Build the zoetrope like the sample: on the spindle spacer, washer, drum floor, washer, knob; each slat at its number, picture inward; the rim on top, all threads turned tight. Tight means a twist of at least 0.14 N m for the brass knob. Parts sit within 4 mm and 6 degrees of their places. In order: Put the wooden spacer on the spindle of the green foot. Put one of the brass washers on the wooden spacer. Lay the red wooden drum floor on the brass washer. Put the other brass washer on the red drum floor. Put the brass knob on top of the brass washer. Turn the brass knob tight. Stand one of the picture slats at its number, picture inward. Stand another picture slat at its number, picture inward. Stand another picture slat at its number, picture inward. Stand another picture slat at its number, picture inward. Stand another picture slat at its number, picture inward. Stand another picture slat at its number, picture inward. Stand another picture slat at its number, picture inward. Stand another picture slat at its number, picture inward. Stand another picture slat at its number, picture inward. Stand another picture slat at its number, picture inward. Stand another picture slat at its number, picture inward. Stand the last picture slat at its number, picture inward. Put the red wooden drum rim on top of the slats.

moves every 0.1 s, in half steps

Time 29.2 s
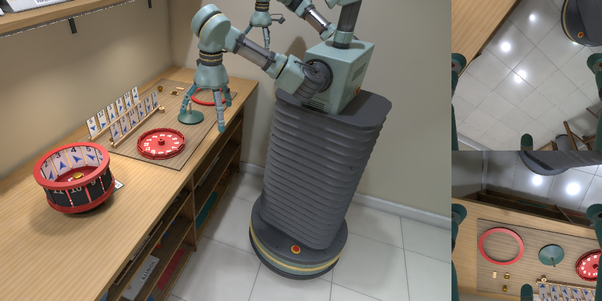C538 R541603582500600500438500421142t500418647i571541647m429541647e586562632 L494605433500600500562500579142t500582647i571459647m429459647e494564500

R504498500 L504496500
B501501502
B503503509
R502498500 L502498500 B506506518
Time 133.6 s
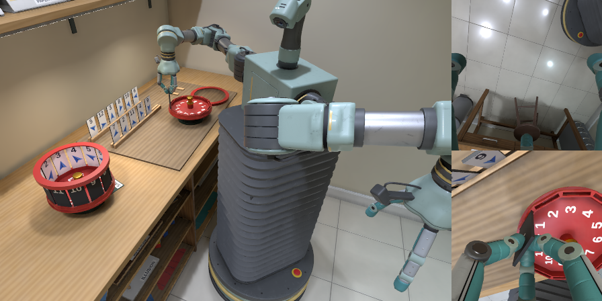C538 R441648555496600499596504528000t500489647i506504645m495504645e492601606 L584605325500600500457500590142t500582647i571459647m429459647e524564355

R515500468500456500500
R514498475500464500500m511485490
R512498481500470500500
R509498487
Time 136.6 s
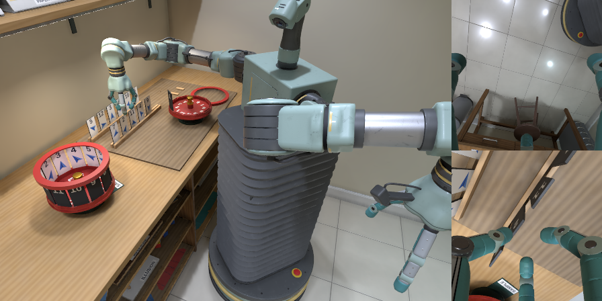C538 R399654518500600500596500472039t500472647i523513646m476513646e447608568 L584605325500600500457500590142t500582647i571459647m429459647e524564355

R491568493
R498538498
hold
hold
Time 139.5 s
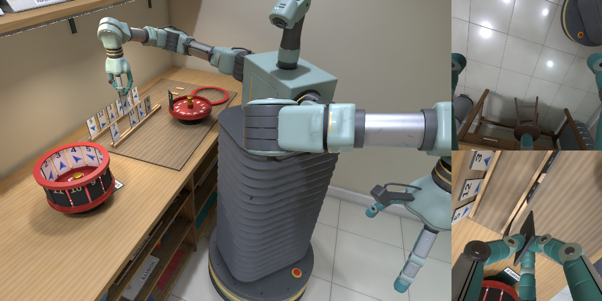C538 R402633522500600501596500471000t500490646i505504645m494505645e448595569 L584605325500600500457500590142t500582647i571459647m429459647e524564355

R597492611509478491500i483489487
R610508624509474489500
R615522630509474489500t500515492
R614534626509474487500
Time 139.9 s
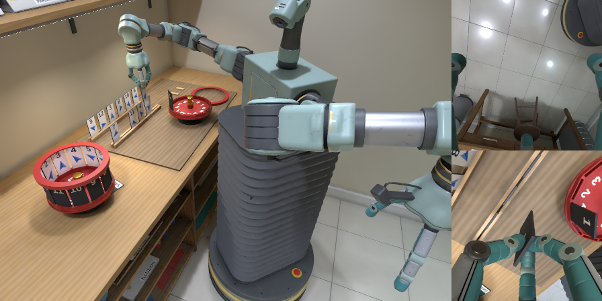C538 R418635542505600507599497484000t500490646i505504645m494505645e461595585 L584605325500600500457500590142t500582647i571459647m429459647e524564355

R603538615509476489500
R590538598507478489500
R567530574505484491500
R547520550503488494500
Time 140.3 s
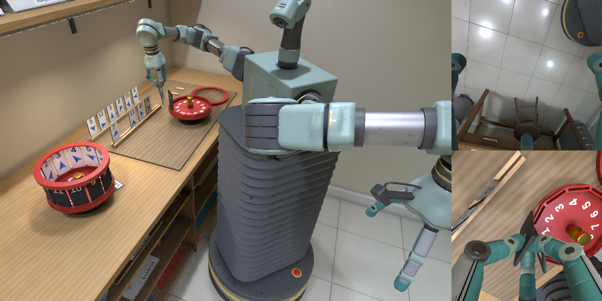C538 R431640556508599510599492494000t500490646i505504645m494505645e475600597 L584605326500600500457500590142t500582647i571459647m429459647e524564355

R527510528
hold
R507500505
hold
hold
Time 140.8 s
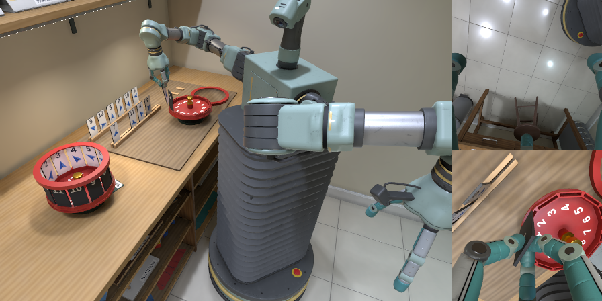C538 R434642559510599512599491497000t500490646i505504645m494505645e479601599 L584605325500600500457500590142t500582647i571459647m429459647e524564355

hold
R510498499505500510500
R516498497510502517500
R522500498510502517500
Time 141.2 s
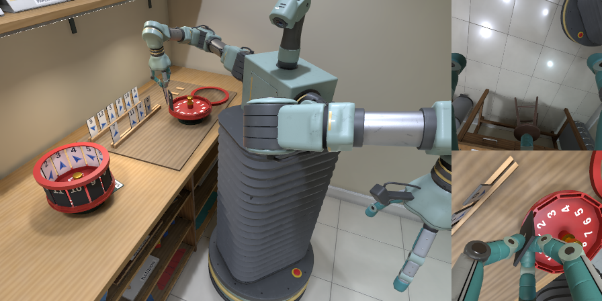C538 R435642559505599514600496496000t500490646i505504645m494505645e480601600 L584605325500600500457500590142t500582647i571459647m429459647e524564355

R524502498
R522504500
R518506500
R514508499
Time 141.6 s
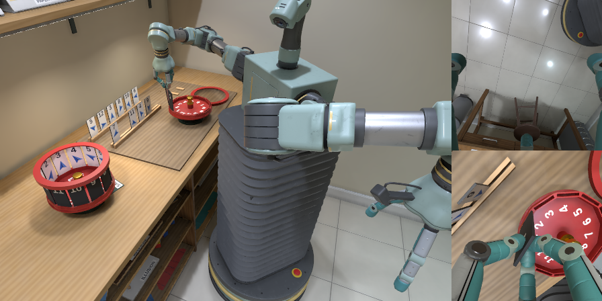C538 R438643559502599516600499495000t500490646i505504645m494505645e482602601 L584605325500600500457500590142t500582647i571459647m429459647e524564355

R510508499500498500500
R510504497498494500500
R508502495496490502500
R508502495492488503500
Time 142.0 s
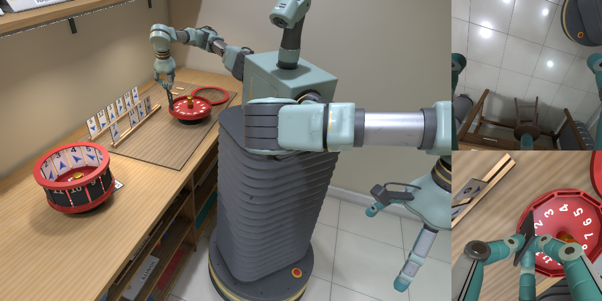C538 R439644559501599516600499498000t500490646i505504645m494505645e483602601 L584605325500600500457500590142t500582647i571459647m429459647e524564355

R508502497488484505500
R510506497484480505500
R512508495483474508500
R515512485484464505500
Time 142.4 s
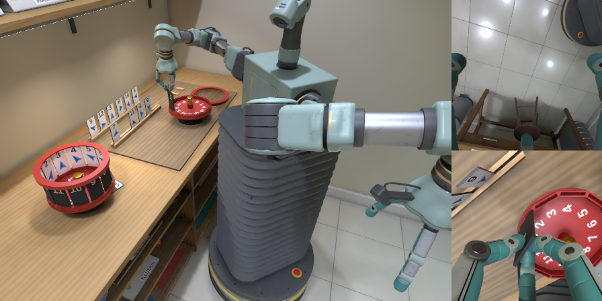C538 R440646558497600507599503510000t500490646i505504645m494505645e487604604 L584605325500600500457500590142t500582647i571459647m429459647e524564355

R516512474488454505500
R517510466492448503500
R517508464496450502500
R517504468498456500500
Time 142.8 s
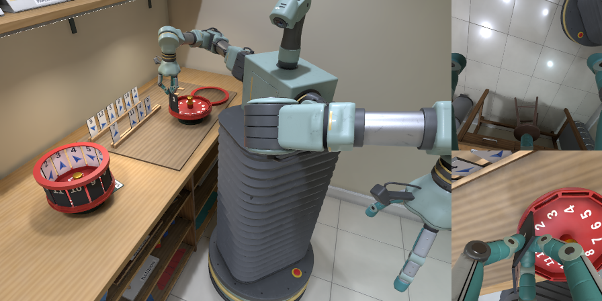C538 R442648553494600502593505536000t500490646i505504645m494505645e489605605 L584605325500600500457500590142t500582647i571459647m429459647e524564355

R514500475498464500500
R511498485498476500500
hold
hold
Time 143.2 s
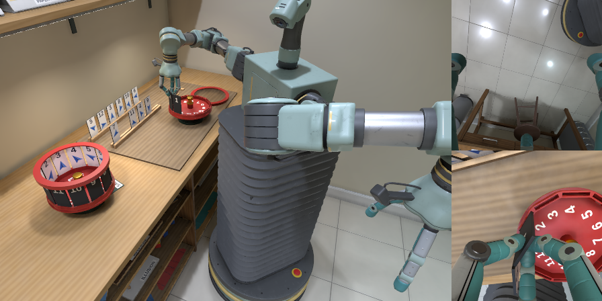C538 R444648550493600501588506547000t500490646i505504645m494505645e489605604 L584605325500600500457500590142t500582647i571459647m429459647e524564355

hold
hold
R502498500t500508496i491494494m508494495
Rt500501500i499500500m501500500
Rt500499500i501501500m499501500
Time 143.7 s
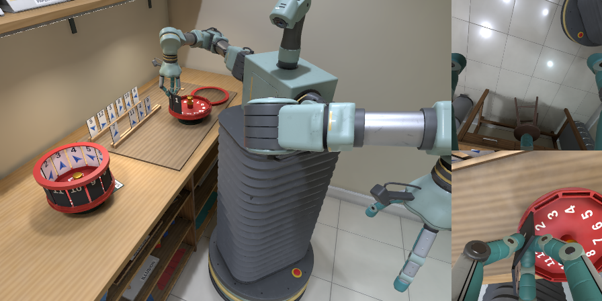C538 R444648550493600500588506548003t500489647i506505646m494506645e489605604 L584605325500600500457500590142t500582647i571459647m429459647e524564355

R502494500t500498500i502501500m498501500
R502482500t500497499i503501499m497501499
R502466500t500492499i508504500m493503500
R500440500t500485500i515508501m486507501
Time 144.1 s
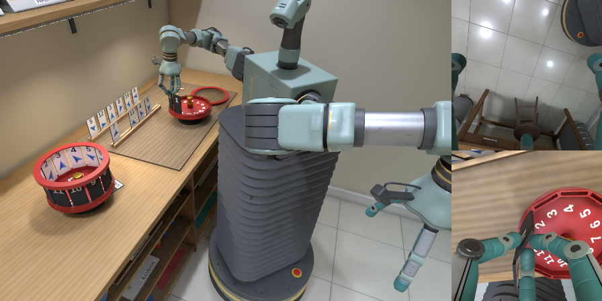C538 R444646550494600500588505548010t500484646i510507645m490507645e489604604 L584605325500600500457500590142t500582647i571459647m429459647e524564355

R492420499500504500500t500488500m487507501
R469420495500512500500m490505501
R441434491500522498500i504502500m495502501
R402458485498536496500
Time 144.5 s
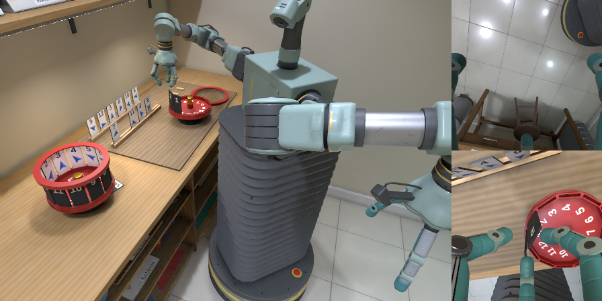C538 R438634549494600501591505541038t500472646i523514646m477514646e483601601 L584605325500600500457500590142t500582647i571459647m429459647e524564355

R368478482498548496500
R341490479498556496500i501500500e399468427
R329496478498560496500e393466414
R321496477498564498500
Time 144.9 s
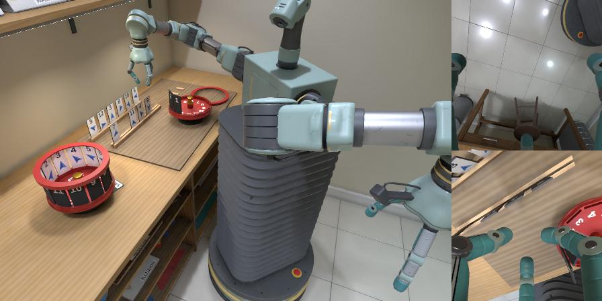C538 R413632546498600500599502513039t500472646i523514646m477514647e468596591 L583605325500600500457500590142t500582647i571459647m429459647e524564355

R323498476500564498500
R331498478500562498500
R345500480500556498500
R372516484500548500500
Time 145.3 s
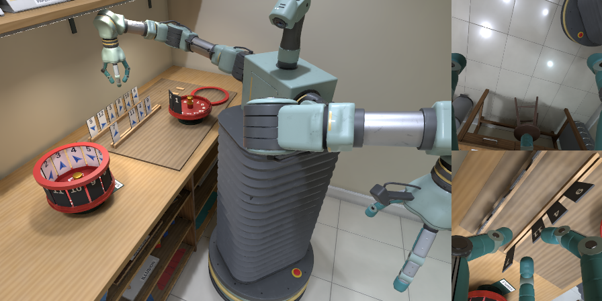C538 R387632543500600500598500480039t500472646i524514646m477514647e451592573 L584605325500600500457500590142t500582647i571459647m429459647e524564355

R400538487502538500500
R437574494
R466608497502514502500
R486626501500506502500
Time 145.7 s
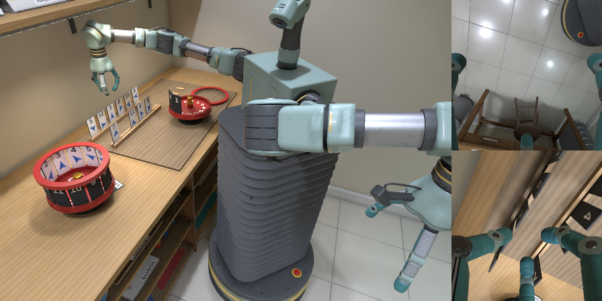C538 R376644541501600501595500467039t500472646i524514646m477514647e443595561 L584605325500600500457500590142t500582647i571459647m429459647e524564355

R496628502
R500606502
R502578500
R504544500
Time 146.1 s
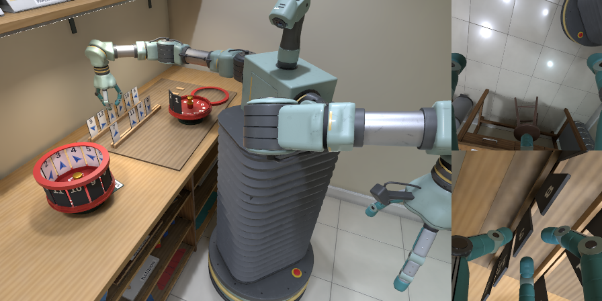C538 R376660541500600500594500467039t500472646i524514646m477514647e443605561 L584605326500600500457500590142t500582647i571459647m429459647e524564355

R504520500
hold
hold
hold
R500498500t500501500i498499500m502499500
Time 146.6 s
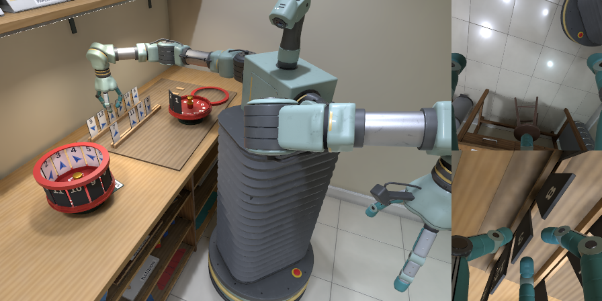C538 R376663541500600500594500467039t500472646i524514646m477514647e444606562 L584605325500600500457500590142t500582647i571459647m429459647e524564355

R498500500t500504500i496498500m504498500
R498500500m504497500
Rt500504500i496497500m504497500
Rt500504500i496497500m504497500
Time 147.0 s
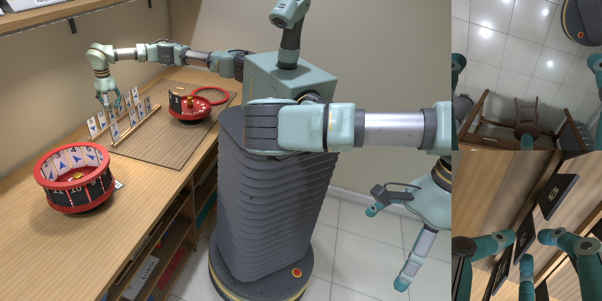C538 R375663541500600500594500467029t500477646i519511646m481511647e443606561 L584605325500600500457500590142t500582647i571459647m429459647e524564355

Rt500504500m504498500
Rt500504500i496498500m505498500
Rt500504500i496498500m505498500
Rt500504500i496498500m505497500
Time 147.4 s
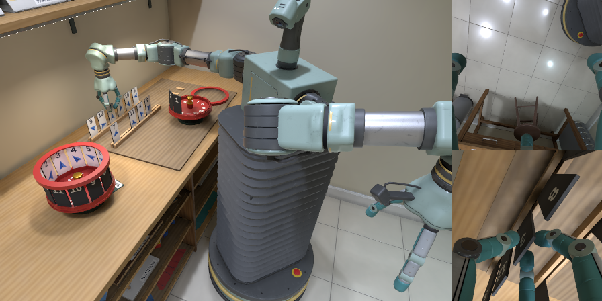C538 R375663541500600500594500467018t500482646i515509647m486508647e443606561 L584605325500600500457500590142t500582647i571459647m429459647e524564355

Rt500504501i496498500m505497500
R502496502t500504501i496498500m505497500
R502492502t500504500i496497500m505497500
R502482500t500506500i496497500m505497500
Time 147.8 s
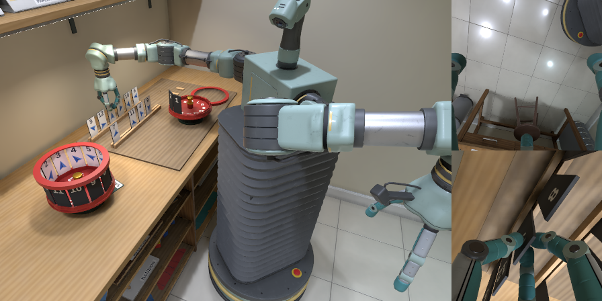C538 R375663542500600500594500467008t500487647i511506647m491505647e443606561 L584605325500600500457500590142t500582647i571459647m429459647e524564355

R504466500t500506500i496497500m505497500
R512440503500498500500t500500499i495497500m500499499
R525412508502496498500i495497500
R547384514504490496500t500507497i496497497m506495496
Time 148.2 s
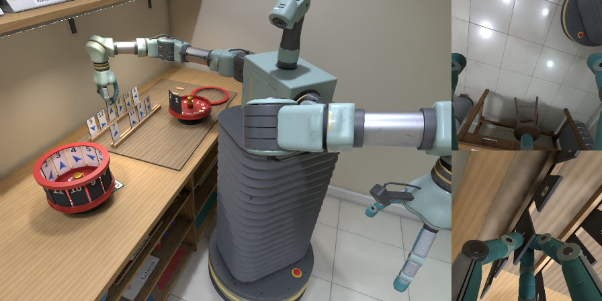C538 R376656542500600500595500468005t500487647i507505648m492505647e444603562 L584605325500600500457500590142t500582647i571459647m429459647e524564355

R572368519506484495500t500515494i490494492m515491492
R603378531507480493500t500519491i482489486m521488486
R630400540507480491500t500519490i480487485m521486485
R651434546507480491500i481488485m520485484
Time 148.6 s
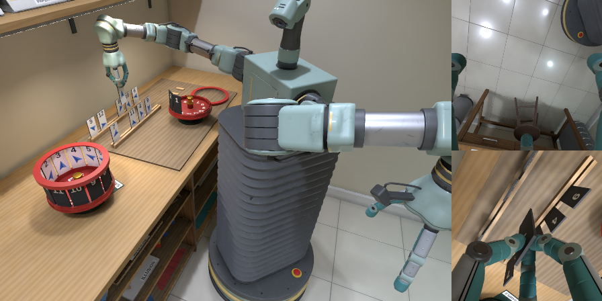C538 R392635547503600505597498478000t500490647i507505646m496505647e451593573 L584605325500600500457500590142t500582647i571459647m429459647e524564355

R663466551507478489500m520485485
R670496552507478489500i481488486
R669520550507478489500
R653536544507482489500
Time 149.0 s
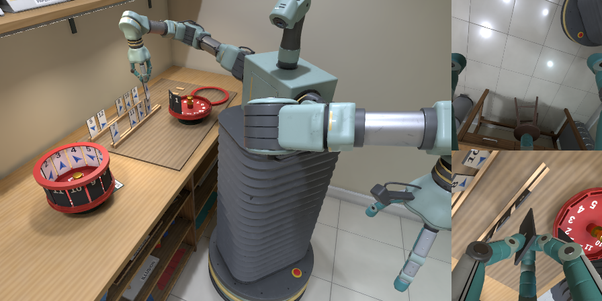C538 R418635555506599509599495489000t500490647i507504646m496504647e466594589 L584605325500600500457500590142t500582647i571459647m429459647e524564355

R630544538505484489500
R595540527503488492500
R566532518501492494500
R537518511
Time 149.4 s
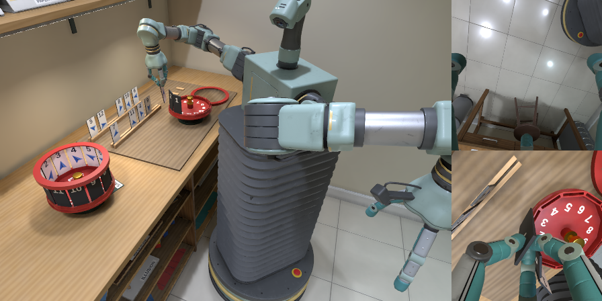C538 R433641559510599511599491495000t500490647i507504646m496504647e477600598 L584605325500600500457500590142t500582647i571459647m429459647e524564355

hold
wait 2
R504498500m519485485
hold
hold
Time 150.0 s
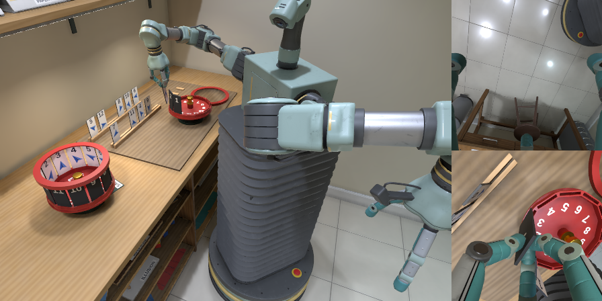C538 R434642559510599511599490496000t500490647i507504646m496504647e478601599 L584605325500600500457500590142t500582647i571459647m429459647e524564355

R508498499503498506500
R514500497505500510500
R520500498
R522502498503500506500m518484485
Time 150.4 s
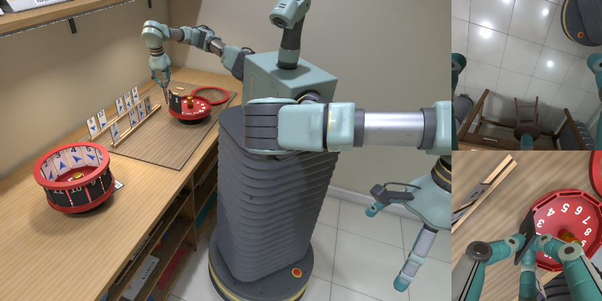C538 R435642559507599513600493496000t500490647i506504646m496504647e480601600 L584605325500600500457500590142t500582647i571459647m429459647e524564355

R520504500
R518506500
R514508499
R510506499500498500500
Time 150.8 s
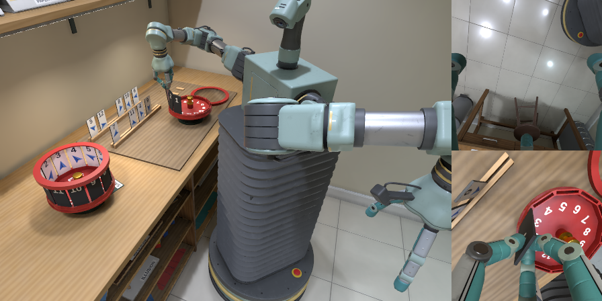C538 R438643559506599514600495496000t500490647i506504646m496504647e481602601 L584605325500600500457500590142t500582647i571459647m429459647e524564355

R508504497498496500500
R508502495496492502500
R510502495492488505500
R510502497488484505500
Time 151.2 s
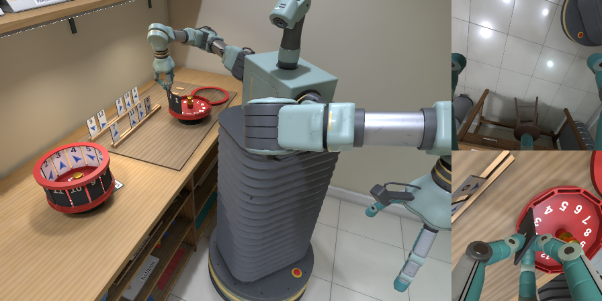C538 R439644558505599512600495500000t500490647i506504646m496504647e483603601 L584605325500600500457500590142t500582647i571459647m429459647e524564355

R510506497484480505500
R512508495482474506500
R513512485484462505500
R516512474488452505500
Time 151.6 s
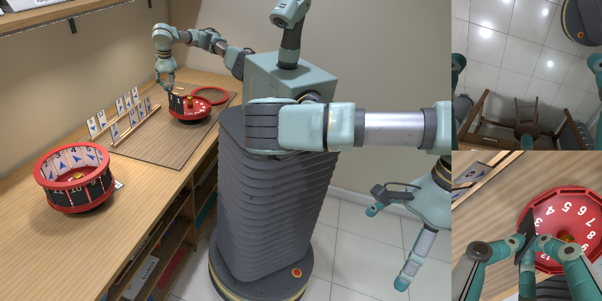C538 R440646557501600504599499513000t500490647i506504646m496504647e487605604 L584605325500600500457500590142t500582647i571459647m429459647e524564355

R517510466492448505500
R519508464496450502500
R517504468498456500500m518483485
R516500474500464500500
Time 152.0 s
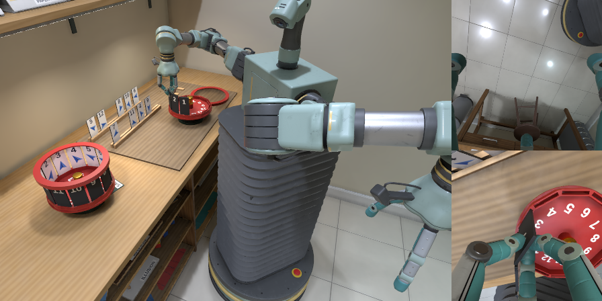C538 R442648552498600501592501539000t500490647i506504646m496504647e488605604 L584605325500600500457500590142t500582647i571459647m429459647e524564355

R511498485500476500500
hold
R504498498
hold
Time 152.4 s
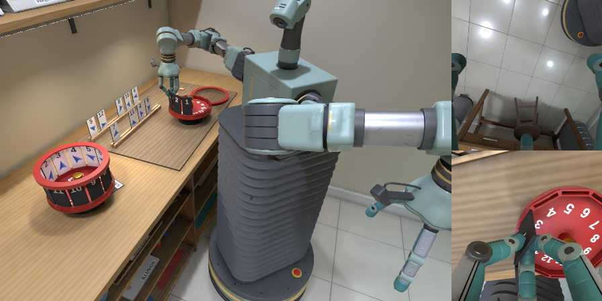C538 R443648550498600501587501549000t500490647i506504646m496504647e487605603 L584605325500600500457500590142t500582647i571459647m429459647e524564355

hold
hold
Rt500512494i488493492m511490492
R502498500t500502499i498499499m502498499
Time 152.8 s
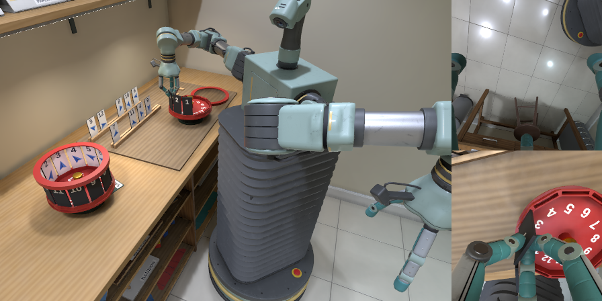C538 R443648550498600501587501549000t500490647i506504646m495504647e487605603 L584605325500600500457500590142t500582647i571459647m429459647e524564355

Rt500499500i501501500m499500500
R502494500t500498500i502501500m498501500
R502484500t500497499i503501499m497501499
R502470500t500495499i505502499m493504499
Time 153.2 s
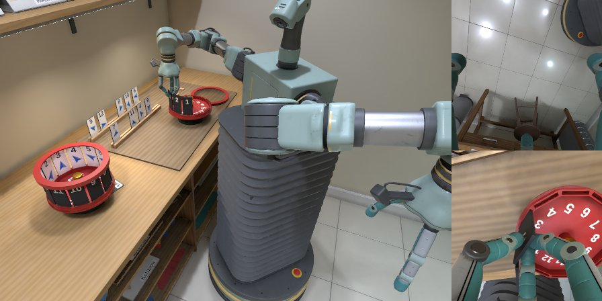C538 R444648550498600501587501549005t500487648i509506647m494505647e487605603 L584605325500600500457500590142t500582647i571459647m429459647e524564355

R502448500t500487499i512506500m484508499
R498428500500502500500t500487500i513508501m484508500
R480422500498512500500
R459430496498522500500t500497500
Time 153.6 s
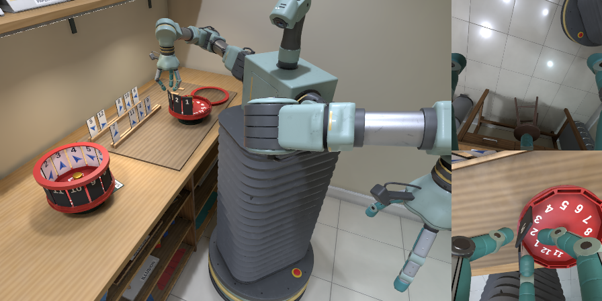C538 R443638550498600501588501547036t500473647i521513647m478513646e484603602 L584605325500600500457500590142t500582647i571459647m429459647e524564355

R427456493498540498500
R403486491498556498500i501500500
R385530491500572498500
R380566489500582498500e440484455
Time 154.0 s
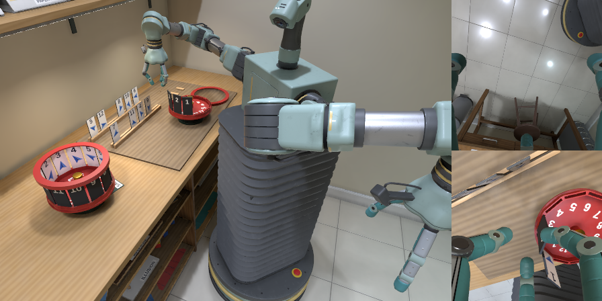C538 R429635549499600500597501523039t500472647i523514647m476514646e475599597 L584605325500600500457500590142t500582647i571459647m429459647e524564355

R387596491500586500500
R399612491500584500500
R423616493500568502500
R447608495498550502500
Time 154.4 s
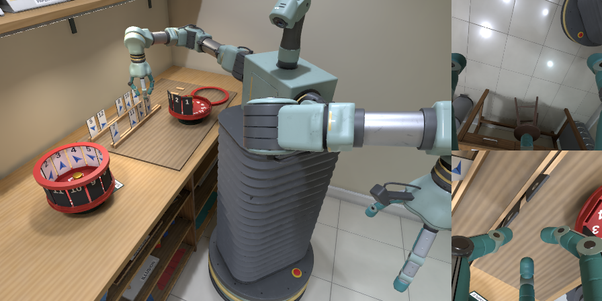C538 R412651547501600500598499479039t500472647i523514647m476514646e467599591 L584605325500600500457500590142t500582647i571459647m429459647e524564355

R472584497498530502500
R488558499
R498532500
hold
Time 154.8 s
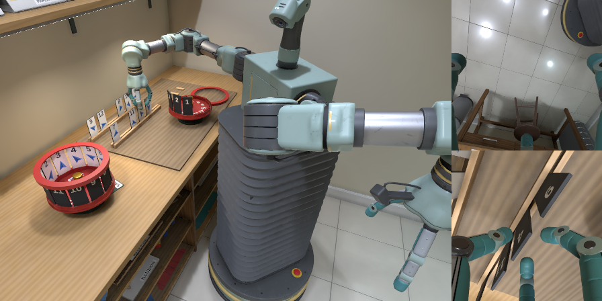C538 R408662547500600499594499467039t500472647i523514647m476514646e465601589 L584605325500600500457500590142t500582647i571459647m429459647e524564355

hold
hold
hold
R498498500t500505500i496497500m503498500
R496500500i495497500m504497500
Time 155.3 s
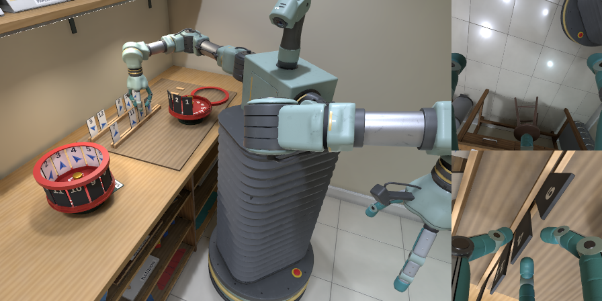C538 R408663547500600499594500466037t500474647i523513647m476514646e465602589 L584605325500600500457500590142t500582647i571459647m429459647e524564355

R496498500502498502500t500506500i495497500
R498498500t500505500i495497500m504498500
Rt500505500i495497500m504498500
R502498500500500500500t500505500i495497500m504498500
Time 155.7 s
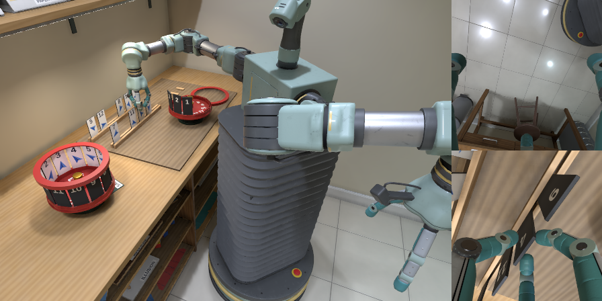C538 R407663547500600500594501467024t500481647i516509647m481511647e465602589 L584605325500600500457500590142t500582647i571459647m429459647e524564355

Rt500505500i495497500m504497500
R502496500t500505500i495497500m504497500
Rt500505500i494497499m504498500
Rt500505500i494497499m505498500
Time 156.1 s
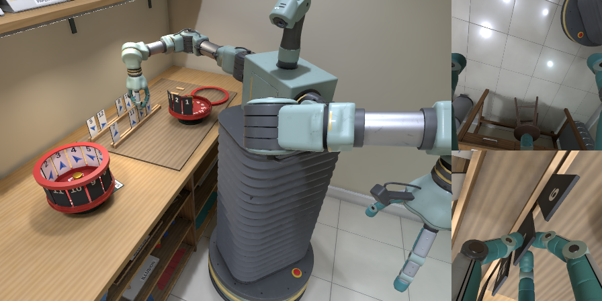C538 R407663547500600500594500467012t500487647i511506647m486508647e465602589 L584605325500600500457500590142t500582647i571459647m429459647e524564355

Rt500506500i495497500m505498500
R502494500t500500499i500499500m505497500
R502486500m505497500
R502474500m505496500
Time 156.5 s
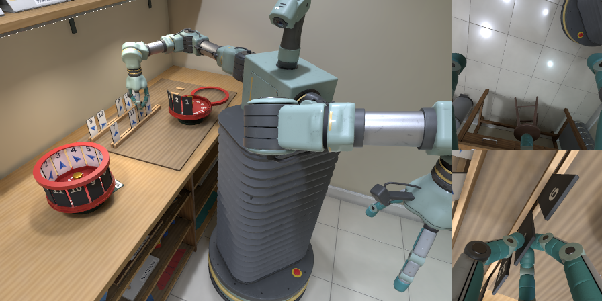C538 R407663547500600500594500467007t500488647i508506648m490506647e465602589 L584605325500600500457500590142t500582647i571459647m429459647e524564355

R502450500m505496499
R502426500t500505498i494496497m504497497
R504396500t500511495i487492492m510494492
R504378500t500517491i481489486m516490487
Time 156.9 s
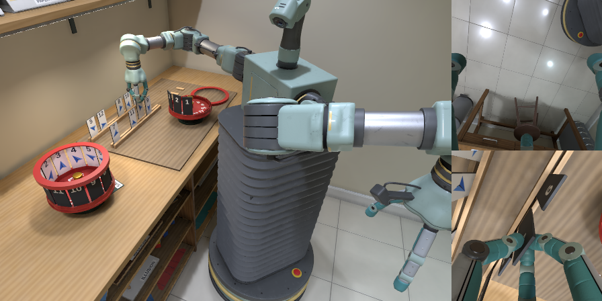C538 R407655547500600500594500467003t500488647i507505647m494504647e464599589 L584605325500600500457500590142t500582647i571459647m429459647e524564355

R510376503502498500500t500517491i481488486m518489487
R521390508502496498500t500515492m518489487
R542420518506488495500i482489487
R565450530507480491500
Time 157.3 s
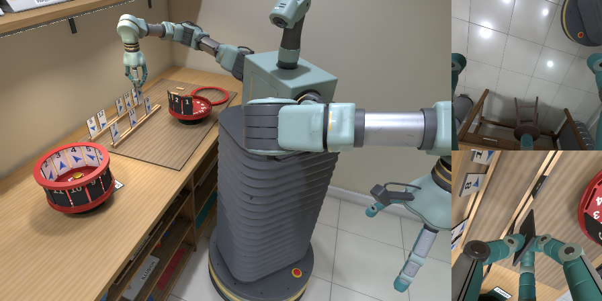C538 R410636548500600501595500469000t500489646i505504645m495504646e465594588 L584605325500600500457500590142t500582647i571459647m429459647e524564355

R590488544511472489500
R605516550513466485500
R605534548511466485500
R592540542509470487500
